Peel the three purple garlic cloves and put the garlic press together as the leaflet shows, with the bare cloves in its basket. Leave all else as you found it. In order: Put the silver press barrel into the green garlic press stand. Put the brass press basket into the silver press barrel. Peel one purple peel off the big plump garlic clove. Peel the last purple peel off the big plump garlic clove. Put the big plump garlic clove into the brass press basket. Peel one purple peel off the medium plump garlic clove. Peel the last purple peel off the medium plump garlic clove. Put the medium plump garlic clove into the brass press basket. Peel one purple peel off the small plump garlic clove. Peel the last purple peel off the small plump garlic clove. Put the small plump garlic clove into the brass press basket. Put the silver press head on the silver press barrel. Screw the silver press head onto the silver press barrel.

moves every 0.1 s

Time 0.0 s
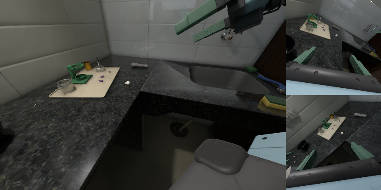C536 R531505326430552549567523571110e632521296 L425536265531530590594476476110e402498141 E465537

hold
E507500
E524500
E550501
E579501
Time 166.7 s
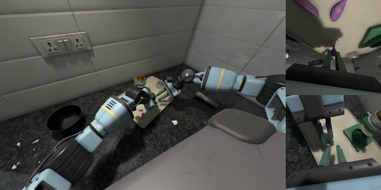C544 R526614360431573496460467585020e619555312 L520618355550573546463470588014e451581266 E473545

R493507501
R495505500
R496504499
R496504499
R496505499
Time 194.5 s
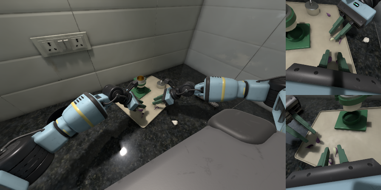C544 R521619356427566518528506596027e622554310 L502612344559574531547500412026e425574264 E473545

R498503501509498501500
R499501501504499501500
hold
hold
hold
R497505501
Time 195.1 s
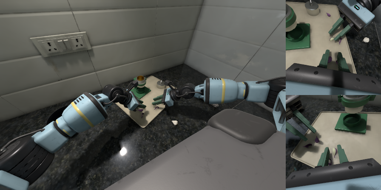C544 R520619356426564520527500596027e622554309 L502612344559574531547500412026e425574264 E473545

R495510502
R496511502
R499508501
R500504501501500500500
L500500500
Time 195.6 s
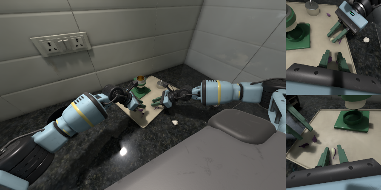C544 R519623357426564521527500596027e620556311 L502612344559574531547500412026e425574264 E473545

hold
R500500500500500500497
hold
R500500500500500500497
hold
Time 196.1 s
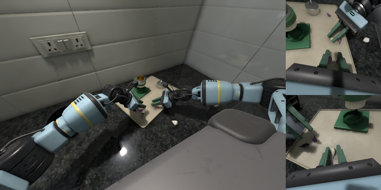C544 R519624357426564521527500596021e620557311 L502612344559574531547500412026e425574264 E473545

R500500500500500500497
hold
R500500500500500500497
hold
R500500500500500500497
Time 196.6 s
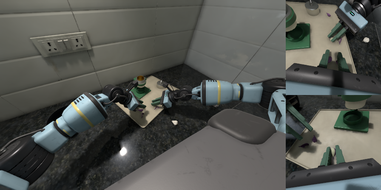C544 R519624357426564521527500596014e620557311 L502612344559574531547500412026e425574264 E473545

hold
R500500500500500500497
hold
hold
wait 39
R500500500500500500487
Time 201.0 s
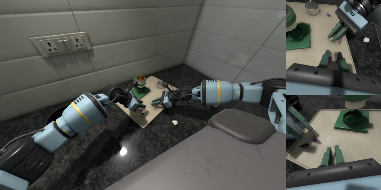C544 R519624357426564521527500596013e620557311 L502612344559574531547500412026e425574264 E473545

hold
hold
hold
hold
R500500500500500500497
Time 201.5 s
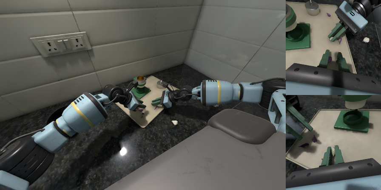C544 R519624357426564521527500596012e620557311 L502612344559574531547500412026e425574264 E473545

hold
hold
R500500500500500500509
R500497500
R500494500
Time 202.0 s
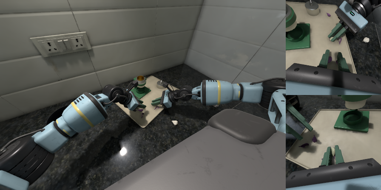C544 R519623357426564521527500596012e620556311 L502612344559574531547500412026e425574264 E473545

R500492500
R500493500
R500495500
hold
hold
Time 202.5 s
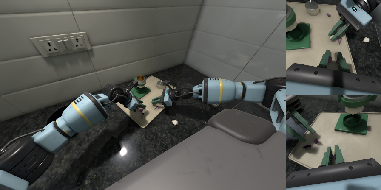C544 R519620357426564521527500596012e621555310 L502612344559574531547500412026e425574264 E473545

hold
R495504501e495499505
R490507502
R491507503
R495507502500500500510
R498504500500500500508
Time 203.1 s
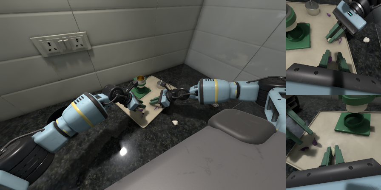C544 R516623358426564521527500596016e618556313 L502612344559574531547500412026e425574264 E473545

hold
hold
hold
hold
R502500500
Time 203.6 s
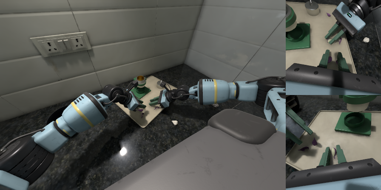C544 R515623358426564521527500596020e618556313 L502612344559574531547500412026e425574264 E473545

R507499498500500501500
R512498496501500503500
R512497495501500505500
R509497496502500507500
hold
